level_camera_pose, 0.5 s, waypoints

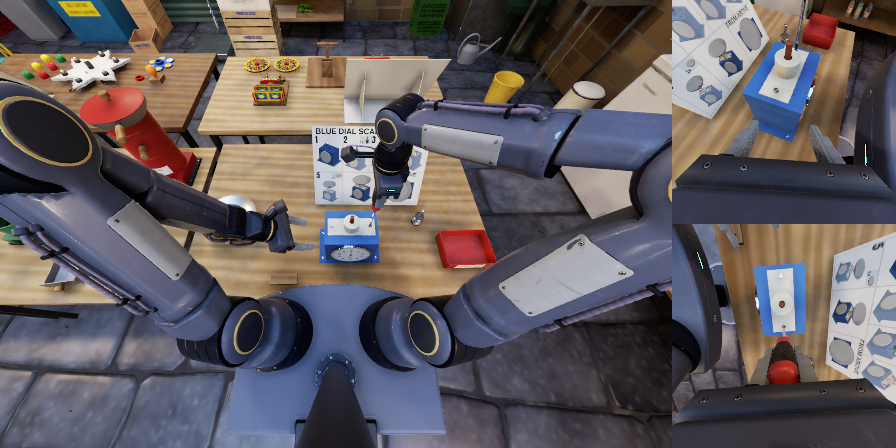R 109 473 329, 0 100 0, -2 0 100, 29. L -89 602 285, 67 72 21, 30 0 -96, 72. Base. Head 0 62. Camera 788, 0 88 47, 100 0 0
R527618332500600500498500600029 L478650321567572521530500404072 B500500500 E500500

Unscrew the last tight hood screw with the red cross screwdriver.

R527619332500600501557499582000
